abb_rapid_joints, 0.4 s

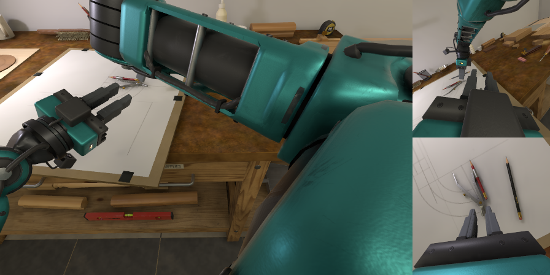R joints 95 -11 112 61 106 64 -77, 661 -341 58, 48 17 -86, 33 -95 0, 22. L joints 38 9 -50 101 -114 34 124, 447 -169 167, 26 -96 -7, -84 -19 -52, 22. Torso joints 228. Camera 96 -57 401, 47 -48 -74, -72 -70 0
T_ROB_R: MoveAbsJ [94.9,-11.5,112.4,61.0,106.0,63.8,-77.0], vmax, fine, tool0;
T_ROB_R: g_MoveTo 21.9;
T_ROB_L: MoveAbsJ [38.0,9.1,-50.1,101.1,-114.1,33.7,124.0], vmax, fine, tool0;
T_ROB_L: g_MoveTo 22.2;
Set_torso [228.2];

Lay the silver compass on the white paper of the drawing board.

T_ROB_R: MoveAbsJ [101.8,-13.8,109.6,67.5,103.0,70.4,-77.3], vmax, fine, tool0;
